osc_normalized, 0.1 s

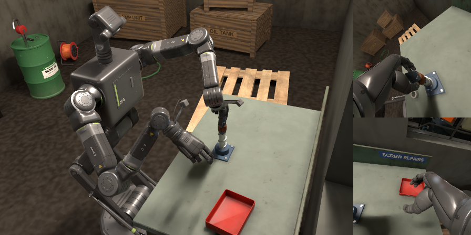R 501 -155 240, 14 38 -91, 94 -34 0, 65, tips 15 7 124, 23 87 126, 6 87 125, -10 40 66, -21 39 60. L 480 126 192, 0 0 -100, 14 -99 0, 37, tips 15 -20 124, 24 -72 125, 7 -72 125, -10 -43 56, -22 -42 51. Base. Camera 870 -956 1072, -40 70 -59, 89 44 -8

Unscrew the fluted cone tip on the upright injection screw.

[0.000, 0.000, 0.000, 0.000, 0.000, 0.000, -0.37, 0.000, 0.000, 0.000, 0.000, 0.000, 0.000, 0.000, 0.000, 0.000, 0.000, 0.000, 0.000, 0.000, 0.000, 0.000, 0.004, 0.000, -0.002, 0.000, 0.001, -0.308, 0.01, 0.000, 0.000, 0.000, 0.000, 0.000, 0.000, -0.006, -0.004, 0.000, 0.000, 0.006, 0.008, -0.001, -0.006, -0.005, 0.000, 0.000, 0.000]
